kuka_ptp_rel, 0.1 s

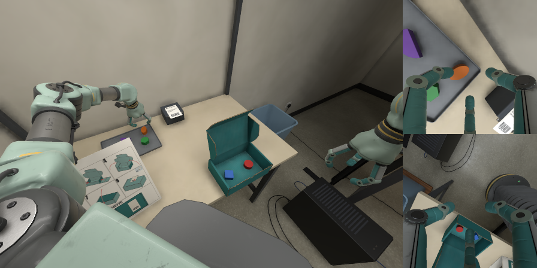R joints 104 46 -106 100 130 -100 -67, 508 -262 262, 0 0 -100, -86 51 0, 60, tips 0 -38 147, 33 19 147, -33 19 147. L joints 85 60 -116 57 108 -56 -122, 550 627 91, 24 19 -95, 69 65 31, 63, tips 0 39 147, 35 -20 146, -34 -20 147. Torso joints 423. Base. Camera 99 35 678, 62 29 -73, 42 -91 0

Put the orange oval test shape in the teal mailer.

R: GRIP(60.1)
L: PTP_REL {A1 -0.60, A2 -0.16, A3 -0.38, A4 0.16, A5 -0.91, A6 1.44, A7 4.08}
L: GRIP(54.6)
L: SET_thumb({thumb_x 0.0, thumb_y -2.5, thumb_z -0.9})
L: SET_index({index_x -3.3, index_y 2.2, index_z -0.9})
L: SET_middle({middle_x 3.3, middle_y 2.2, middle_z -0.9})
